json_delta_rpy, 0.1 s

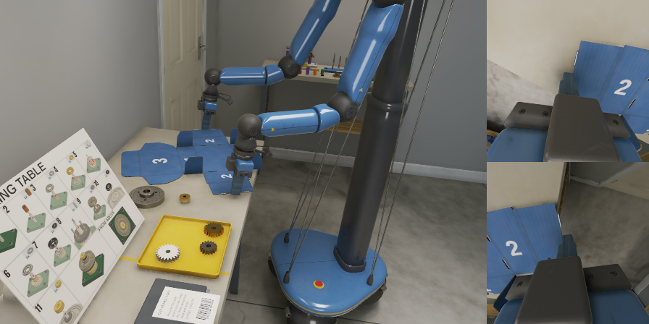R 566 -239 20, 14 1 -99, 11 -99 0, 0. L 510 293 14, 14 2 -99, 11 -99 0, 0. Base. Camera 700 1349 666, -17 -87 -45, -98 16 6

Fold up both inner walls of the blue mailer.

{"right": {"position": {"x": -0.5, "y": 3.0, "z": 9.5}, "grip": 0.01}}
